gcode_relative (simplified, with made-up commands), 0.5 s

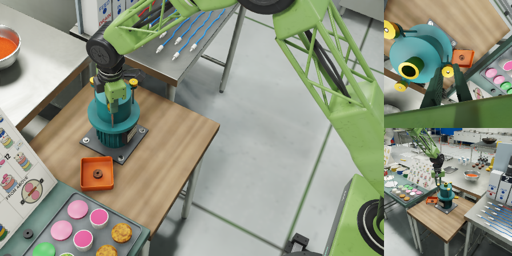R 885 61 235, 0 0 -100, -80 59 0, 23. Base. Camera 417 723 1190, 19 -59 -78, -88 -45 12

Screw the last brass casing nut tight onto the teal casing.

G91 G1 X-0.3 Y0.0 Z0.8 A0.0 B0.0 C-43.3 S0.0
